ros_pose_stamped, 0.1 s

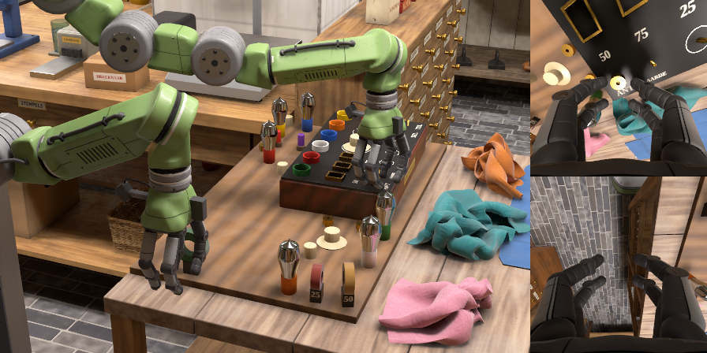R 503 -180 152, 0 0 -100, 0 100 0, 40, tips 18 -28 146, 18 28 146, -18 28 146, -18 -28 146. L 676 355 106, 7 -3 -100, 45 89 0, 31, tips 18 24 146, 18 -24 146, -18 -23 147, -18 23 147. Base. Camera 1036 -1121 821, -34 84 -43, 93 38 0
right_pose: {position: {x: 0.5029, y: -0.1795, z: 0.1520}, orientation: {x: 0.000, y: -1.000, z: 0.000, w: 0.001}}
right_gripper: {position: 0.0397}
right_thumb: {thumb_x: 0.0184, thumb_y: -0.0278, thumb_z: 0.1462}
right_index: {index_x: 0.0184, index_y: 0.0279, index_z: 0.1465}
right_middle: {middle_x: -0.0184, middle_y: 0.0282, middle_z: 0.1463}
right_ring: {ring_x: -0.0184, ring_y: -0.0282, ring_z: 0.1464}
left_pose: {position: {x: 0.6765, y: 0.3547, z: 0.1061}, orientation: {x: 0.233, y: 0.972, z: -0.007, w: 0.036}}
left_gripper: {position: 0.0313}
left_thumb: {thumb_x: 0.0181, thumb_y: 0.0237, thumb_z: 0.1461}
left_index: {index_x: 0.0184, index_y: -0.0235, index_z: 0.1464}
left_middle: {middle_x: -0.0184, middle_y: -0.0231, middle_z: 0.1465}
left_ring: {ring_x: -0.0184, ring_y: 0.0232, ring_z: 0.1465}
base: {forward: 0.0000, left: 0.0000, turn_left: 0.000}

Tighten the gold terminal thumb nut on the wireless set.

right_pose: {position: {x: 0.5030, y: -0.1796, z: 0.1520}, orientation: {x: 0.000, y: -1.000, z: 0.000, w: 0.000}}
right_gripper: {position: 0.0401}
right_thumb: {thumb_x: 0.0184, thumb_y: -0.0281, thumb_z: 0.1463}
right_index: {index_x: 0.0184, index_y: 0.0282, index_z: 0.1465}
right_middle: {middle_x: -0.0184, middle_y: 0.0285, middle_z: 0.1465}
right_ring: {ring_x: -0.0184, ring_y: -0.0285, ring_z: 0.1465}
left_pose: {position: {x: 0.6786, y: 0.3625, z: 0.1058}, orientation: {x: -0.009, y: 0.999, z: 0.001, w: 0.036}}
left_thumb: {thumb_x: 0.0181, thumb_y: 0.0241, thumb_z: 0.1460}
left_index: {index_x: 0.0184, index_y: -0.0240, index_z: 0.1467}
left_middle: {middle_x: -0.0184, middle_y: -0.0225, middle_z: 0.1461}
left_ring: {ring_x: -0.0184, ring_y: 0.0225, ring_z: 0.1461}
